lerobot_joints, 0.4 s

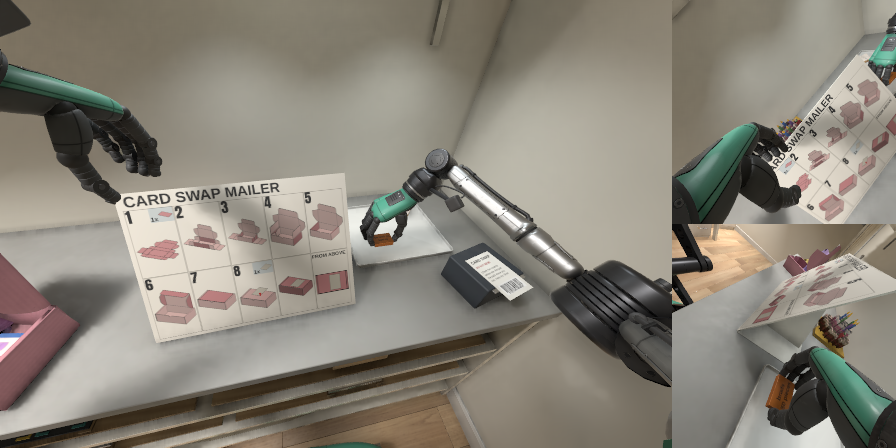R joints 62 38 -45 76 91 -87 -68, 550 -178 80, 2 -1 -100, -5 100 -1, 46, tips 15 16 124, 21 76 126, 4 77 125, -12 71 121, -28 72 109. L joints 76 63 -30 124 78 -101 37, 442 236 335, 0 1 -100, -98 20 0, 51, tips 15 -14 124, 21 -80 125, 4 -81 125, -13 -81 122, -28 -83 109. Torso joints 233. Base. Head -6 33. Camera 149 -9 492, 75 -9 -66, -10 -99 1
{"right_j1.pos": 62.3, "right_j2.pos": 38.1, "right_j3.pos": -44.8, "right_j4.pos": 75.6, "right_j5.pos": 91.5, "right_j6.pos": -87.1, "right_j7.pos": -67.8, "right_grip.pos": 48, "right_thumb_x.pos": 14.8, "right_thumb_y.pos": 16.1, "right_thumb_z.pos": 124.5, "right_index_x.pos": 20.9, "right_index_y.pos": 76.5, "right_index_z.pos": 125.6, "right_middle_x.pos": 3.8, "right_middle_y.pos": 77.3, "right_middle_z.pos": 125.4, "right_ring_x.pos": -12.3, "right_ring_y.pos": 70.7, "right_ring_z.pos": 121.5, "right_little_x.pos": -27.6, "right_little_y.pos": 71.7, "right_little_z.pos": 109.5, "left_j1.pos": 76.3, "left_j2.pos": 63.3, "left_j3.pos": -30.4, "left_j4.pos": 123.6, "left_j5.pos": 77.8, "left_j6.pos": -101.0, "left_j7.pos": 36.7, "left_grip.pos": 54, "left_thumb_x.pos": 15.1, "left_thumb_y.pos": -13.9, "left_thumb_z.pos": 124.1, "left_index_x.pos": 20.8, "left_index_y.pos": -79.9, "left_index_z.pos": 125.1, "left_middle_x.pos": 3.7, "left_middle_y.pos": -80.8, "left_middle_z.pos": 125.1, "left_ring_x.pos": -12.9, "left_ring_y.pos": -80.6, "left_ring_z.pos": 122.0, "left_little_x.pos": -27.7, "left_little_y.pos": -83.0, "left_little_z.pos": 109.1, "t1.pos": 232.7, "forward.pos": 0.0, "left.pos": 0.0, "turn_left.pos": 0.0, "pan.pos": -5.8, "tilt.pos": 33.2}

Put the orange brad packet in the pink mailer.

{"right_j1.pos": 59.1, "right_j2.pos": 43.6, "right_j3.pos": -42.0, "right_j4.pos": 85.9, "right_j5.pos": 87.3, "right_j6.pos": -79.3, "right_j7.pos": -47.7, "right_grip.pos": 32, "right_thumb_x.pos": 16.6, "right_thumb_y.pos": 34.9, "right_thumb_z.pos": 121.5, "right_index_x.pos": 21.0, "right_index_y.pos": 64.1, "right_index_z.pos": 123.6, "right_middle_x.pos": 3.8, "right_middle_y.pos": 70.1, "right_middle_z.pos": 124.4, "right_ring_x.pos": -11.9, "right_ring_y.pos": 71.4, "right_ring_z.pos": 121.7, "right_little_x.pos": -27.5, "right_little_y.pos": 71.5, "right_little_z.pos": 109.5, "left_j1.pos": 76.2, "left_j2.pos": 63.3, "left_j3.pos": -30.4, "left_j4.pos": 123.6, "left_j5.pos": 77.8, "left_j6.pos": -101.0, "left_j7.pos": 36.6, "left_grip.pos": 54, "left_thumb_x.pos": 15.2, "left_thumb_y.pos": -13.6, "left_thumb_z.pos": 124.1, "left_index_x.pos": 20.8, "left_index_y.pos": -80.1, "left_index_z.pos": 125.1, "left_middle_x.pos": 3.7, "left_middle_y.pos": -80.8, "left_middle_z.pos": 125.1, "left_ring_x.pos": -13.0, "left_ring_y.pos": -80.4, "left_ring_z.pos": 122.0, "left_little_x.pos": -27.7, "left_little_y.pos": -83.3, "left_little_z.pos": 109.1, "t1.pos": 232.6, "forward.pos": 0.2, "left.pos": -0.1, "turn_left.pos": 0.0, "pan.pos": -5.7, "tilt.pos": 33.2}
